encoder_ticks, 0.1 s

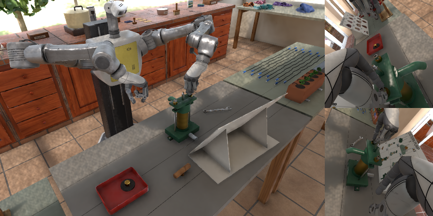R joints 107 82 -86 114 120 -54 -8, 597 -225 265, 0 0 -100, 51 86 0, 11, tips 15 31 134, 16 70 135, 7 47 80, -11 43 71. L joints 101 52 -79 94 121 -56 -21, 659 38 226, 1 0 -100, -17 99 0, 1, tips 17 -39 134, 18 -63 136, 7 -48 68, -11 -47 60. Torso joints 595. Base. Camera 1269 -652 765, -63 53 -57, 65 76 -3
3260,2977,1065,3345,3408,1438,1957,11,15,31,134,16,70,135,7,47,80,-11,43,71,3194,2643,1151,3121,3419,1411,1804,1,17,-39,134,18,-63,136,7,-48,68,-11,-47,60,595,0,0,2048

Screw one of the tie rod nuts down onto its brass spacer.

3260,2977,1065,3344,3409,1438,1956,11,15,31,134,16,70,135,7,47,81,-11,43,71,3140,2546,1271,2930,3527,1158,1447,0,17,-50,130,20,-48,130,7,-48,68,-11,-47,60,595,0,0,2048
